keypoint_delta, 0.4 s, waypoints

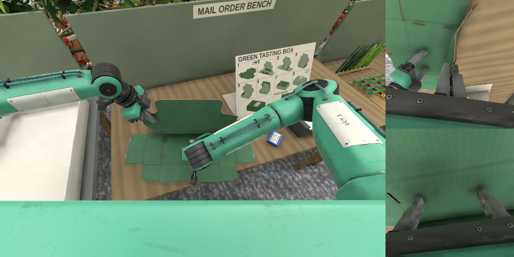R 16 619 303, -1 89 47, -100 0 -1, 90. L -150 459 366, 37 92 11, 0 -12 99, 2. Base. Head 0 55. Camera 637, 0 82 57, 100 0 0

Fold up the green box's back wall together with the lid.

R500507502505502496496502498 L502499545497495534498504473 B500500500
